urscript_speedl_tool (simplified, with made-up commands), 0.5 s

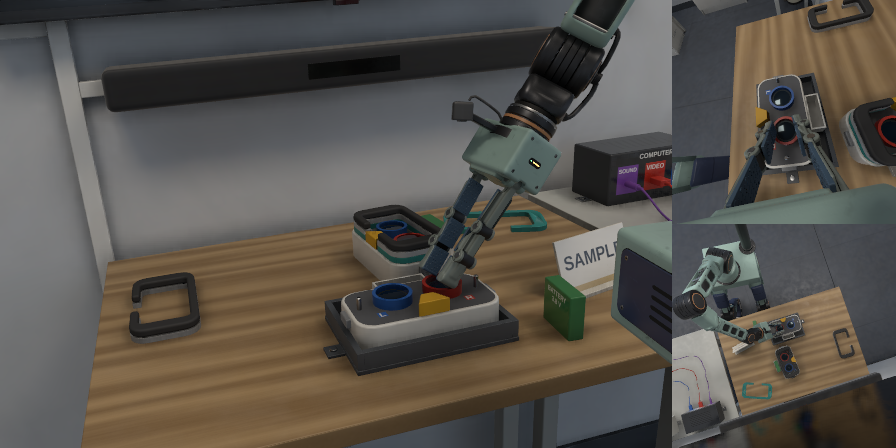R 112 320 724, -56 80 -22, -36 1 93, 32. Camera 409, -2 34 94, 100 7 0

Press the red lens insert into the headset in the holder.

speedl(in_tool([-0.015, -0.001, 0.020, -0.01, 0.00, 0.01]), a=5)
rq_move(197)
